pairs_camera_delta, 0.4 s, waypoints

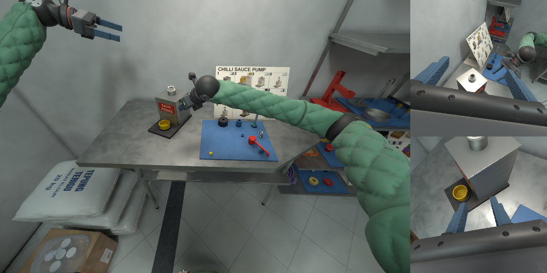R -95 -144 708, -50 14 86, 74 -45 50, 45. L -330 -394 557, 90 4 44, 27 74 -61, 110. Base. Camera 541, 0 -74 -68

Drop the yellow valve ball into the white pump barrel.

R: position x=+66 y=+102 z=-32 rotation rx=-0.8 ry=-0.8 rz=-1.7 grip=-4 | L: position x=+1 y=+0 z=-1 rotation rx=+0.1 ry=+0.0 rz=+0.1 | base forward=+0 left=+0 turn_left=+0.0
